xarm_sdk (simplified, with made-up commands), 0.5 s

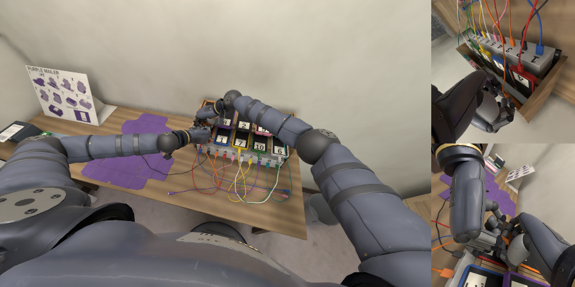R 559 186 162, 0 11 -99, 7 99 11, 1, tips 18 34 107, 19 57 109, 6 45 63, -10 43 56, -22 42 51. L 542 185 175, 95 13 -27, 0 91 42, 6, tips 18 -32 107, 18 -62 108, 6 -43 74, -10 -40 66, -21 -39 60. Base. Head 14 55. Camera 120 18 691, 56 14 -82, 24 -97 0
right.set_servo_cartesian([558.7, 185.7, 161.6, 173.8, -0.2, 175.8])
right.set_gripper_position(13)
right.move_thumb(17.5, 34.4, 106.7)
right.move_index(18.6, 56.5, 109.2)
right.move_middle(6.4, 45.3, 62.9)
right.move_ring(-10.1, 43.3, 55.9)
right.move_little(-22.4, 42.1, 50.8)
left.set_servo_cartesian([542.4, 184.5, 175.4, 122.5, 59.9, 126.5])
left.set_gripper_position(54)
left.move_thumb(17.7, -31.5, 106.7)
left.move_index(17.9, -61.9, 107.7)
left.move_middle(6.3, -43.3, 74.0)
left.move_ring(-9.6, -39.9, 66.0)
left.move_little(-21.2, -39.4, 59.6)
base.move(0.0, 0.0, 0.0)
head.move(13.8, 55.0)

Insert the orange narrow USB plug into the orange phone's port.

right.set_servo_cartesian([559.0, 186.0, 163.1, 173.8, -0.3, 175.8])
right.set_gripper_position(0)
right.move_thumb(20.3, 56.0, 93.4)
right.move_index(23.3, 35.6, 92.3)
right.move_middle(6.4, 45.3, 62.8)
right.move_ring(-10.2, 43.4, 55.8)
right.move_little(-22.0, 42.1, 50.7)
left.set_servo_cartesian([542.5, 184.4, 175.3, 122.4, 59.9, 126.5])
left.set_gripper_position(56)
left.move_thumb(17.8, -31.4, 106.8)
left.move_index(18.0, -62.3, 108.0)
left.move_middle(5.6, -43.4, 74.0)
left.move_ring(-9.7, -40.4, 66.0)
left.move_little(-21.0, -39.4, 60.0)
base.move(-0.1, 0.0, 0.0)
head.move(13.9, 55.0)
